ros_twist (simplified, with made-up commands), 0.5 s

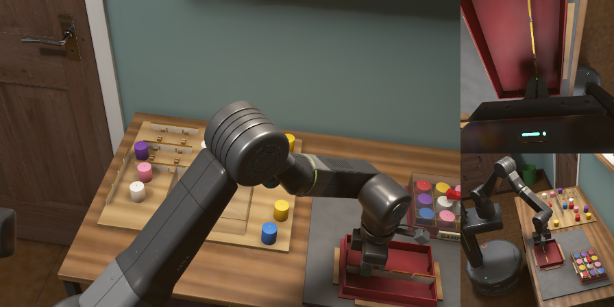R 408 -491 51, 0 0 -100, -100 0 0, 2. Base. Camera -354 -319 1066, 72 12 -68, 18 -98 1

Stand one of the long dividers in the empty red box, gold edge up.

twist: {linear: {x: 0.000, y: 0.001, z: -0.029}, angular: {x: 0.00, y: 0.00, z: 0.00}}
gripper: {position: 0.000}
cmd_vel: {linear: {x: 0.000, y: 0.000}, angular: {z: 0.000}}
